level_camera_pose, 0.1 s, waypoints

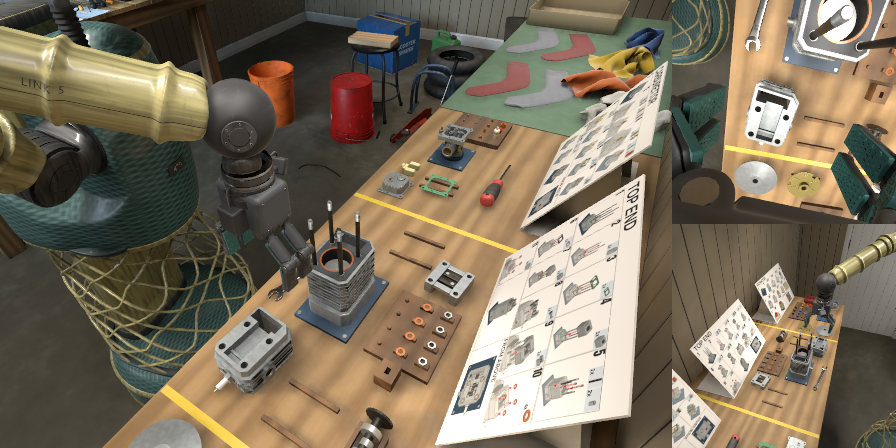R -120 450 431, 0 100 1, 79 1 -62, 107. Base. Camera 655, -3 66 75, 100 4 0
R470613358500600501579501438107 B500500500

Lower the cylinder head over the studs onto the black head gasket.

R463625353500600500578500438107
